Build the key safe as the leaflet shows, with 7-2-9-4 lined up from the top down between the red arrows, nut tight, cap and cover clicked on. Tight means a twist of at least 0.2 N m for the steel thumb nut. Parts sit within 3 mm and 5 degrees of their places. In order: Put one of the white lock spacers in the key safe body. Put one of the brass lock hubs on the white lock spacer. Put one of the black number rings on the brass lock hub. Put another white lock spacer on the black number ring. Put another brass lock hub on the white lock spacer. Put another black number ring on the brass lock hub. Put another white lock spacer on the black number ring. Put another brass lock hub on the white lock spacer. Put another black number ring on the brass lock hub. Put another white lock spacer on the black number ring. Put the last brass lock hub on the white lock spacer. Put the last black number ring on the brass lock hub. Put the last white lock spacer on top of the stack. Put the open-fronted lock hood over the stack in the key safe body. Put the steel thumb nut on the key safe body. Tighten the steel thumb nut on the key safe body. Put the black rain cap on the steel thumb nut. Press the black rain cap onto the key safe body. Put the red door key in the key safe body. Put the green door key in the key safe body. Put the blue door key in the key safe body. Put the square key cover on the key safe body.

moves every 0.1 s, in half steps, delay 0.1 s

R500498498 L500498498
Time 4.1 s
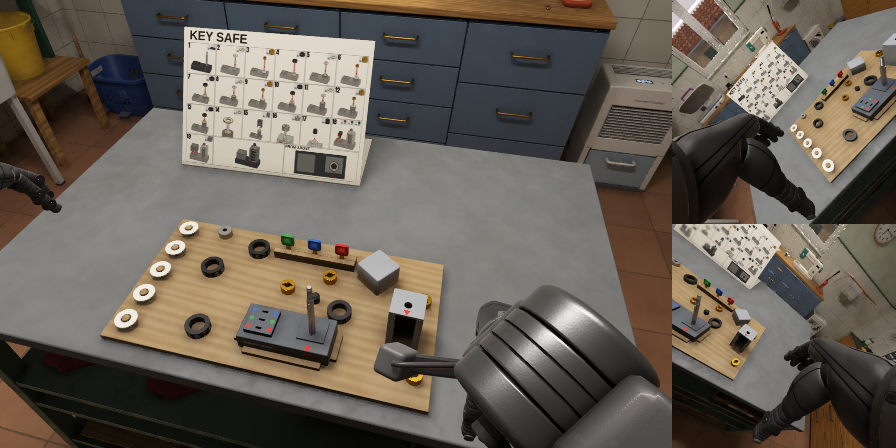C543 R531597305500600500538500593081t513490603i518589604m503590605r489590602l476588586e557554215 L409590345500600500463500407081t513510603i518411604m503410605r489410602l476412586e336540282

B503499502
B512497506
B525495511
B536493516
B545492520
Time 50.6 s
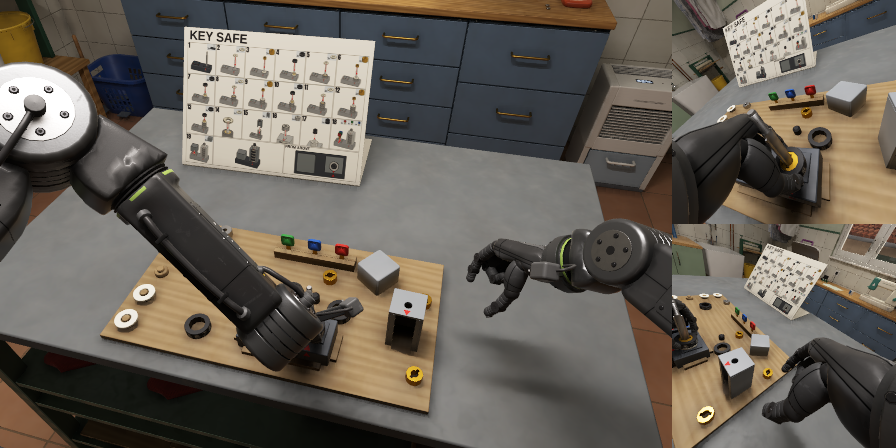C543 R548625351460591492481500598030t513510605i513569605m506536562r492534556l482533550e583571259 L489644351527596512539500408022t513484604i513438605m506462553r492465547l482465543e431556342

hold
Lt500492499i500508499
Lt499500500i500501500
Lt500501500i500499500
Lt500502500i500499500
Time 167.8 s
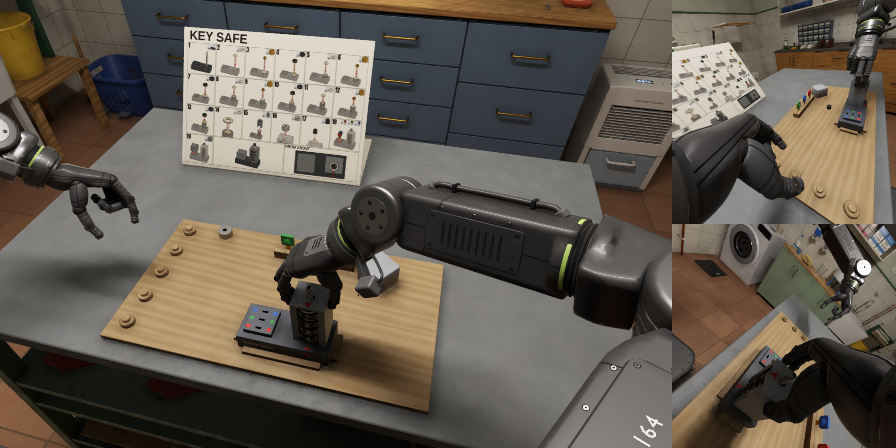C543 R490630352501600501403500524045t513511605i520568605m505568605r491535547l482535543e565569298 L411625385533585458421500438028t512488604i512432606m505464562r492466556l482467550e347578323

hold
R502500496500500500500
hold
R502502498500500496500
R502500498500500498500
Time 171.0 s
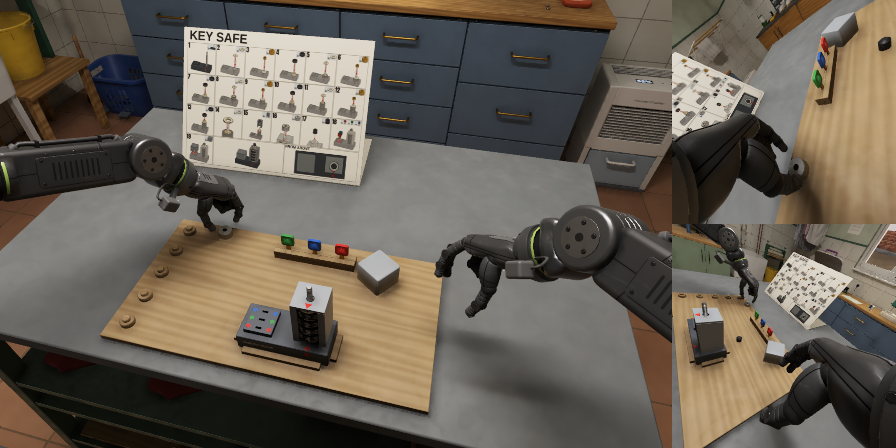C543 R542624351465593489469499595057t513505604i520574605m505574605r492533555l482532550e582571263 L446648411500600500414500448021t512484604i513437605m505464563r492466556l482467550e380581346

R538506496497520506500
R518502498498510502500
hold
hold
hold
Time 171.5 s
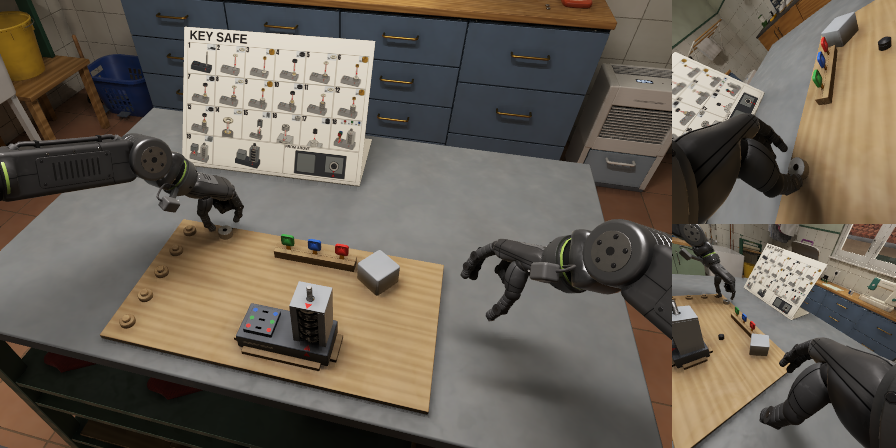C543 R548625351460591492481500598057t513505604i520574605m505574605r492533555l482532550e583572259 L446648411500600500414500448021t512484604i513437605m505464563r492466556l482467550e380581346

hold
hold
L498498498
R496498498 L496498498
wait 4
L498502498
L498508498
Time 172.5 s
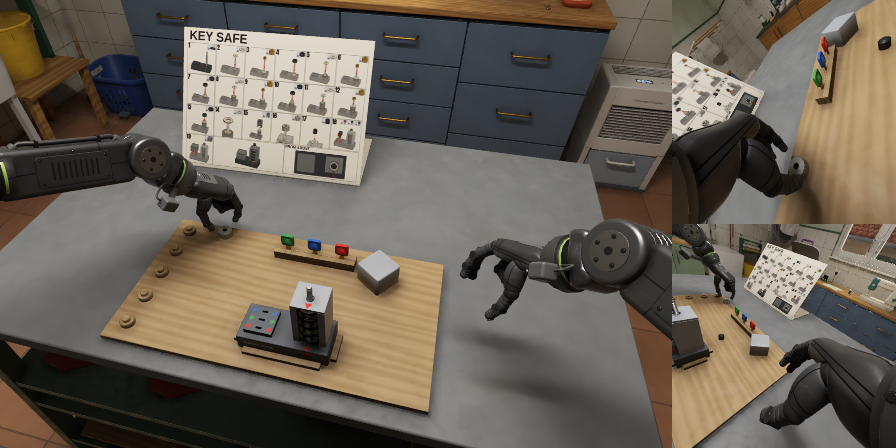C543 R548625351460592492481500598057t513505604i520574605m505574605r492533555l482532550e583572259 L445648411500600500414500448021t512484604i513437605m505464563r492466556l482467550e380581346

L496518498
L496526498
L496526498
L498518498
L500510498
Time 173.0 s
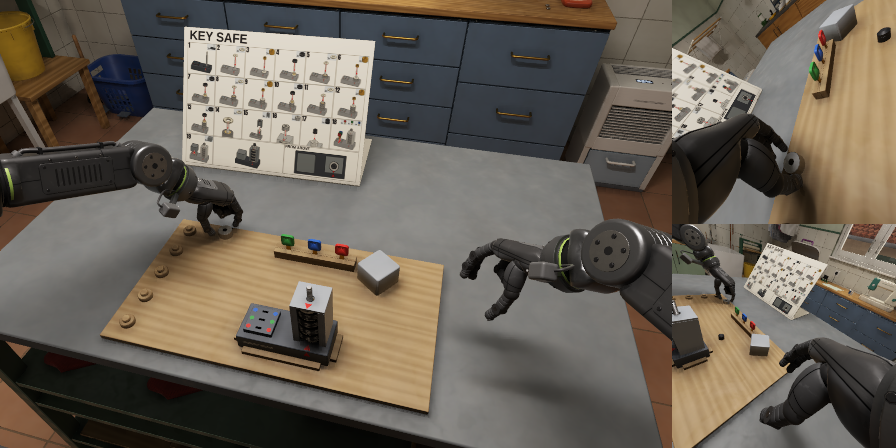C543 R548625351460592492481500598057t513505604i520574605m505574605r492533555l482532550e583572259 L445652411500600500414500448021t512484604i513437605m505464563r492466556l482467550e380584346

hold
hold
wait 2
Lt500494500i500505500
Lt500489500i500510500
Lt500496500i500503500l500500499
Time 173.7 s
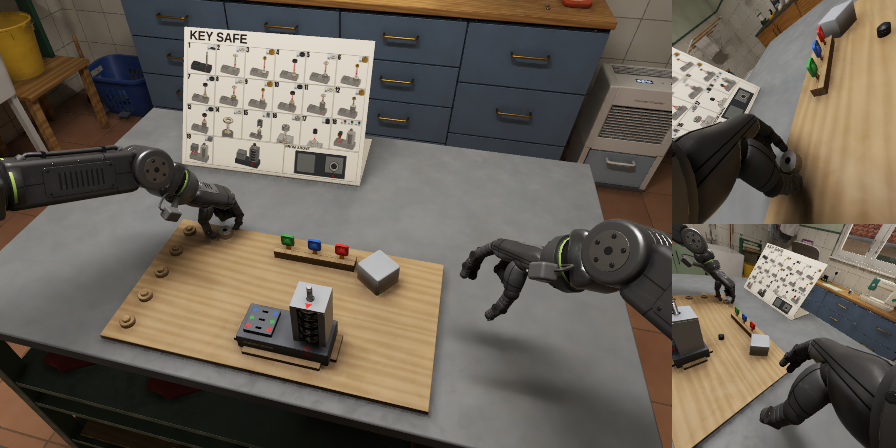C543 R548625351460592492481500598057t513505604i520574605m505574605r492533555l482532550e583572259 L445653411500600500414500448018t512482604i513440605m505464562r492466556l482467550e381584346

Lt501491498i501508498m500500498r500500498l500500498
Lt502486496i502514496m500500497
Lt502483495i502516495r500500497l501500498
L498496496t501483495i502517495m500500497l501499498
L500492496m500500497r500500498
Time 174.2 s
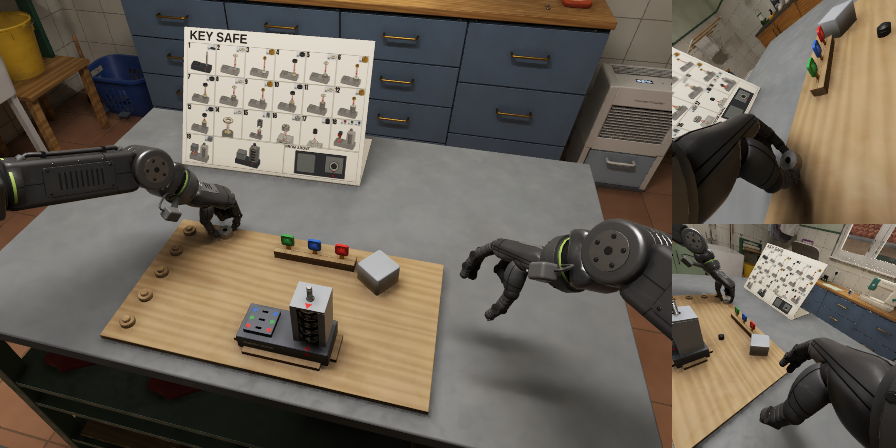C543 R548625351460592492481500598057t513505604i520574605m505574605r492533555l482532550e583572259 L445653411500600500414500448011t513477604i513443605m506464560r492467553l482467548e381584346

L505482487t501486496i503514496r500500498l500500498
L517466472t500491498i501508498m500500497r500500498l500500498
Re499500506 L537450446t500493499i501507499r500500498e492448497
L556436420t500492498m500500497r500500498l500500498e493424495
L572428396t501490498i502510498r500500498
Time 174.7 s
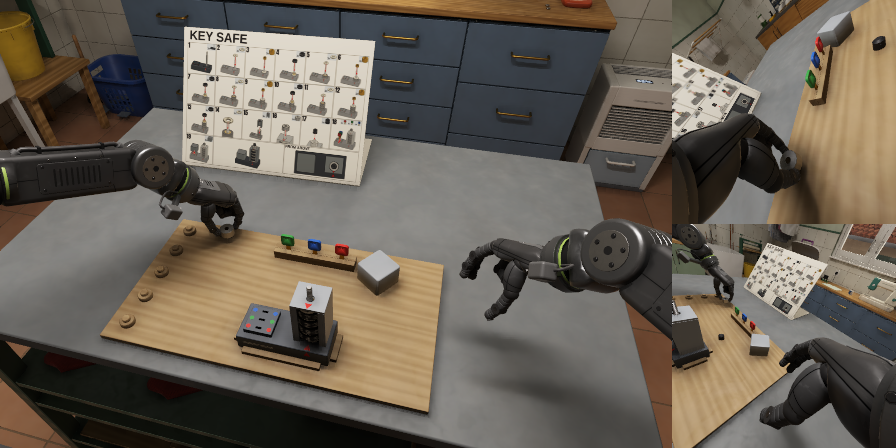C543 R548625351460591492481500598057t513505604i520574605m505574605r492533555l482532550e583572259 L449648406500600500414500448012t513478604i513443605m506464556r492467550l482466545e379576345

L581424384t501488497i502512497m500499498r500499498l500499498
L585424379t501487496i502514496
L586424377t501485496i502516495e526436495
L588424377t501483495i502517494m500499499r500499499l500499499e530446497
L588422377e538452498
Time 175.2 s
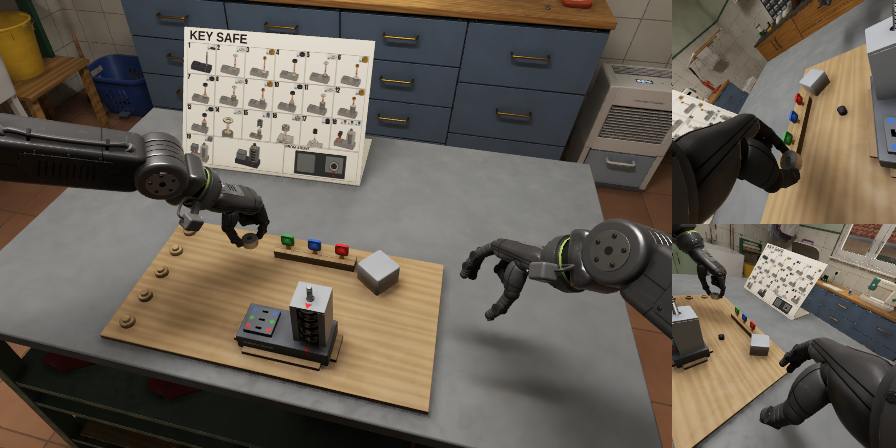C543 R548625351460591492481500598057t513505604i520574605m505574605r492533555l482532550e583572259 L464634385500600500414500448012t513477604i513443605m506463553r492466548l482465543e381562344

L586424377e550446497
L585428379r499499499e560444494
L577440388e564450494
L567458405e562462496
L549478429
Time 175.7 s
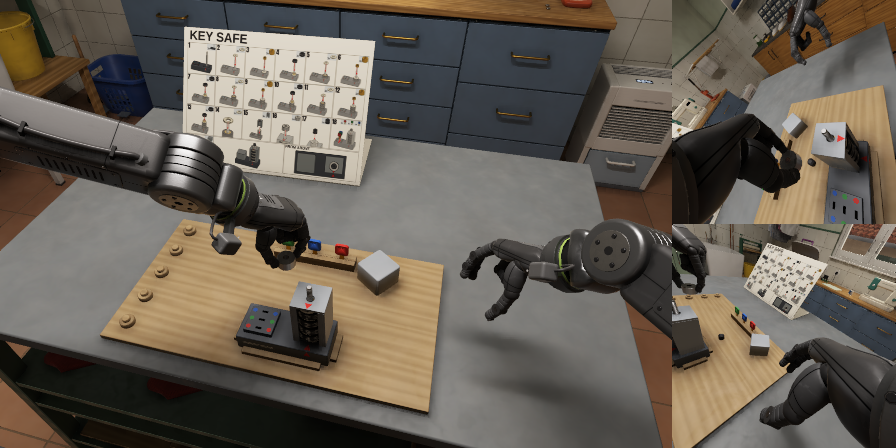C543 R548625351460591492481500598057t513505604i520574605m505574605r492533555l482532550e583572259 L484618358500600500414500448012t513477604i512444605m506462552r491464547l482465543e394549343

L528494457
L512504477
R496498498 Lt501486496i502514496r500499500
Lt500491498i501508498
Lt500493498i501506498
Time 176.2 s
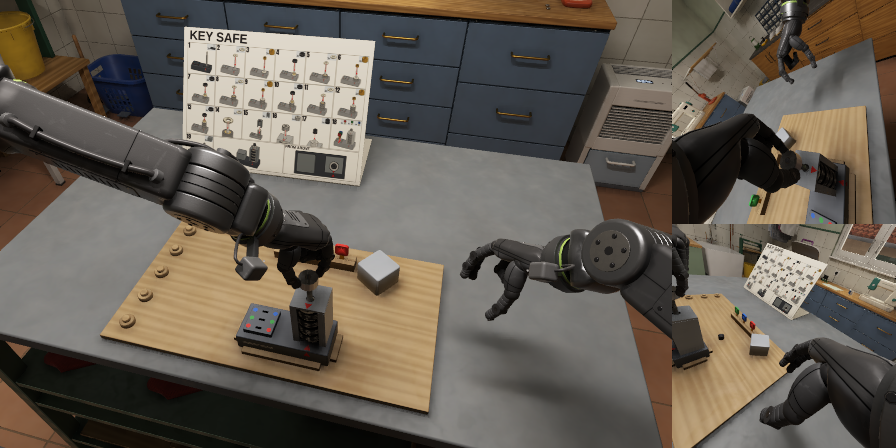C543 R548625351460591492481500598057t513505604i520574605m505574605r492533555l482532550e583572259 L489617351500600500414500448012t513477604i512444605m506462552r491464547l482465543e398548343

hold
Lm500500501
Ll500500501
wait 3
L498502498
L498506498
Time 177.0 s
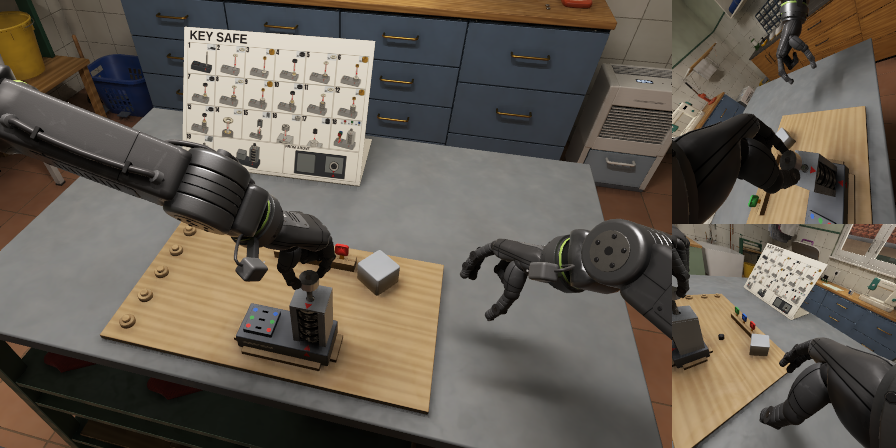C543 R548625351460591492481500598057t513505604i520574605m505574605r492533555l482532550e583572259 L490617351500600500414500448013t512477604i512443605m506462553r491464547l481465543e398548343

L498514498
L498522498
L498526498498500502500
L496528498
L498522498500500500500
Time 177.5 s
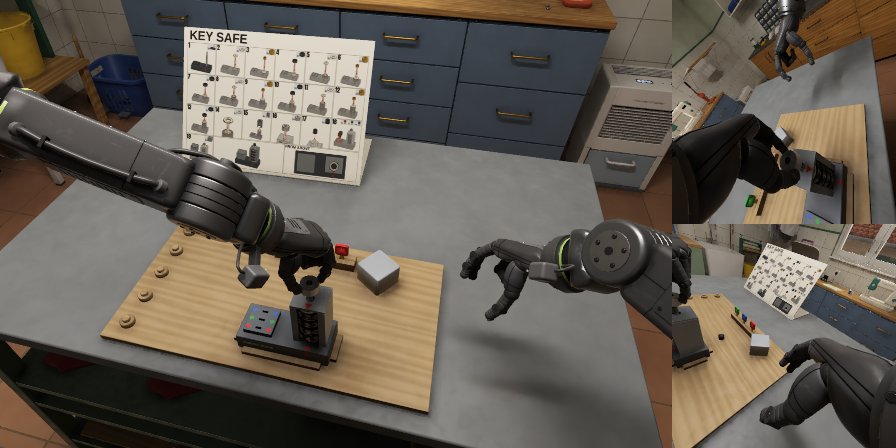C543 R548625351460592492481500598057t513505604i520574605m505574605r492533555l482532550e583572259 L490621351499600499414499449013t512478604i512443605m506462553r491464547l481465543e399550344

L498516498
L498508498
hold
L498500498
hold
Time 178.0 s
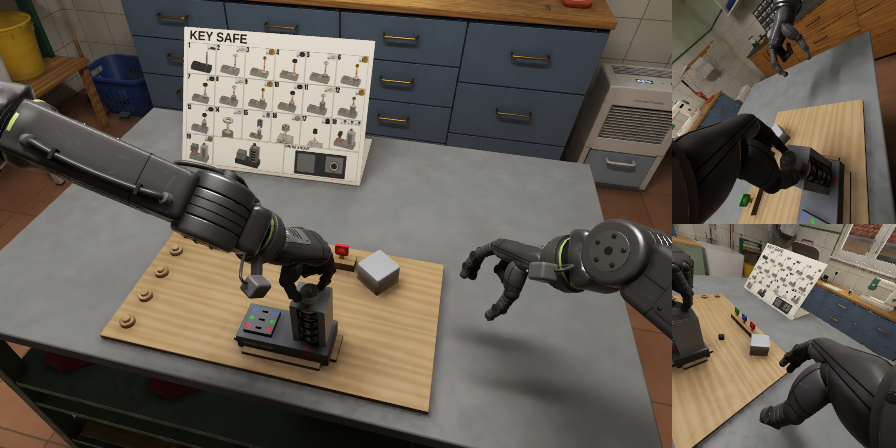C543 R548625351460591492481500598057t513505604i520574605m505574605r492533555l482532550e583572259 L490624351500600499414499449013t512478604i512443605m506462553r491464547l481465543e399552345

hold
R490496499502492500500t500506500i500494500m500494500 Lt500496499i501504499
R478494500502482498500t500511500i500488500m500489500 L498498498t501500500i500500501
R460492500503464494500t500504500i500498500m500498500 Lt500501500i500499500
R444488502505450489500t500511499i499495500m500495499r500501498l501501499 L498496498t500502500i500498500
R432486501505438487500t500502500i500497500m500497500r500501500l501500500 L496490498t500502500i500498500
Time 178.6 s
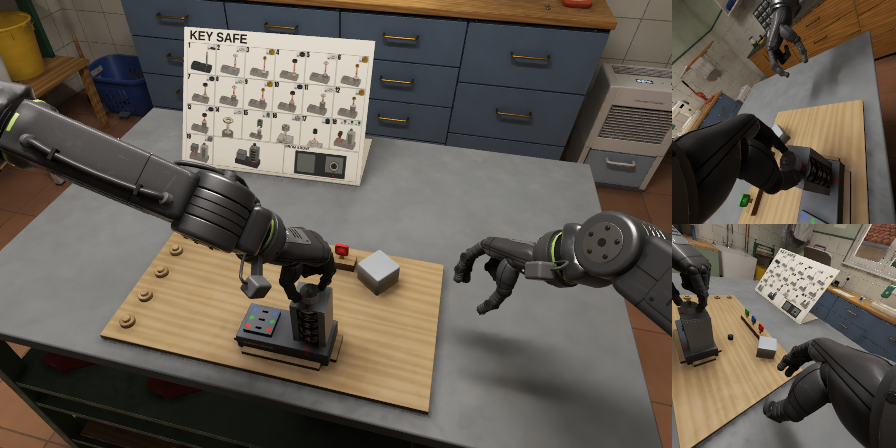C543 R543624351465593487465499594043t513512604i520568605m505568605r492534555l482532549e583571263 L490624351500600499414499449016t512480604i512442605m506462553r491464547l481465543e399552345

R424484501507430487500t500503500i500495500m500495500r500500501 L492482499500502498500t500502500i500498500
R422484500509428487500t500502500i500498500m500499500r500500501l500500501 L476474502499506494500t500503500i500499500m500500501r500500501
R420484500511426489500t501512498i499494499m500495499r500500499l500501499 L455474508499510488500i500499500m500501504r500502503l501502502e435498488
R417484498511426491500t500502500i500498500m500499500r499500500l500500501e469490573 L423490516498518478500i500499500m500500505r500503504l501503503e392520485
R417484498511426491500t500498500i501500500r500500501e465488574 L398512522497526472500i500498500m500500505r500501504l500501503e363542475
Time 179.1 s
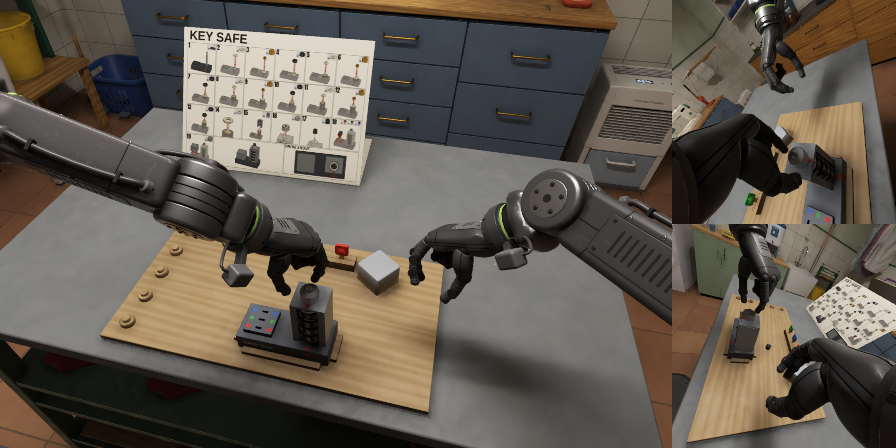C543 R528621351483596480423500564026t513522604i519560605m505562605r492534555l482533549e578570277 L484620352505600499412504453019t512483604i512440605m506463557r491465550l482466545e389551343

R419484498513426493500t499494501i500502501r500500501l500500501e463490572 L384534525495530468500m500500505r500500503l500500502
R419486498513428493500i500502500e461494570 L386548525493530469500m500501504r500500503l500500501e362582461
R423486498516428496500e459498568 L404548522493524471500l500500501
R425486495514428497500e454496567 L423540518496518476500l500500501
R425484495516426498500e450498567 L447526513498512484500r500500502l500500501
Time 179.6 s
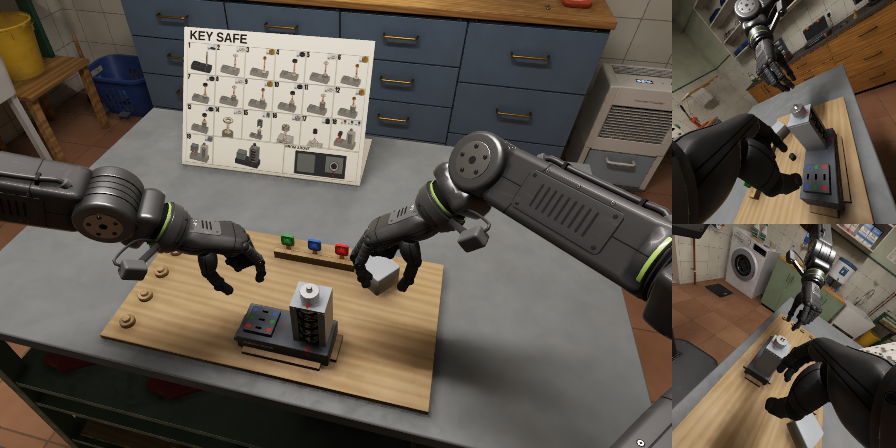C543 R512618351498599484401500515034t513516604i520563605m505563605r492534556l482533550e570568291 L463628357526596492407522470020t512483604i512438605m506463562r492466554l481467547e362567336

R425486495516426500500e446502568 L469516507499508490500l501500501
R425488495514426503500e444502564 L484508502l501500501
R427490495515428505500e440496562 Ll501500501
R431494495513432505500e439486554 Ll500500501
R439498494513438505500e440480548
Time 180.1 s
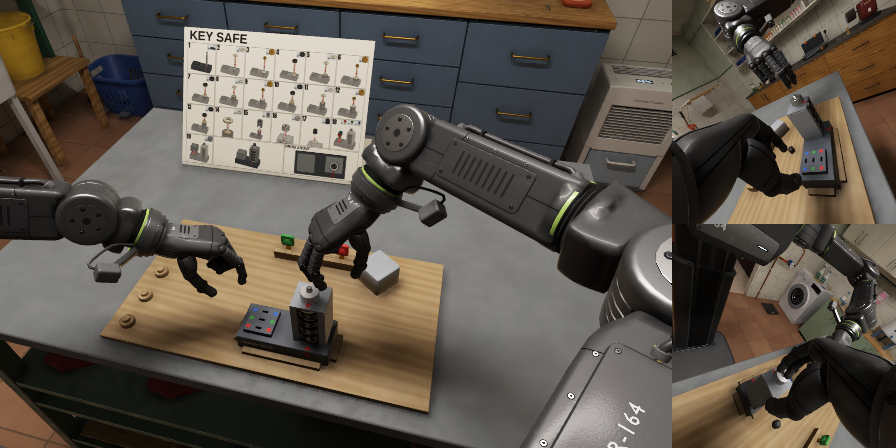C543 R498616351502600494406500467034t513516604i520563605m505563605r492534556l482533550e561568302 L459630358530595490407526473020t512483604i512438605m506463562r492466555l482467549e357573333

R453500495509452505500e451482535 Ll500500501
R468502497506468503500e464486524
R484502498504482502500e477490514
Re489496507
hold
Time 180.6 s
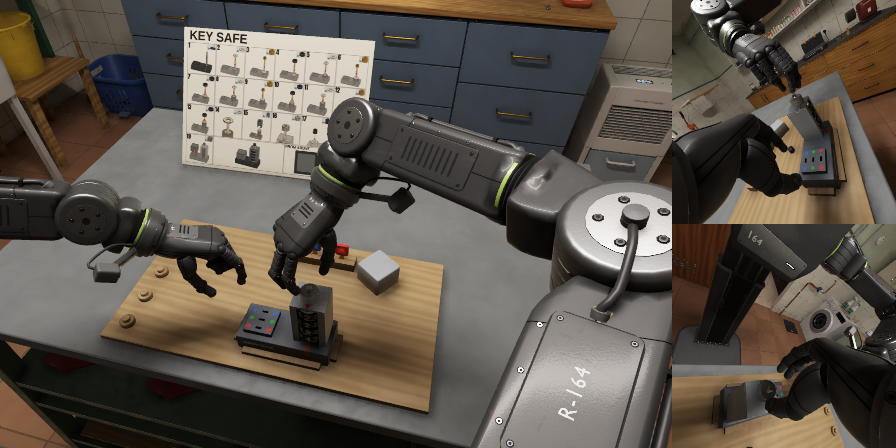C543 R490617351500600500419500442034t513516604i520563605m505563605r492534556l482533550e552564309 L459630358530595490407526473020t512483604i512438605m506463562r492466555l482467550e357573333

hold
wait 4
R504500496 L504498498
hold
hold
L502500496
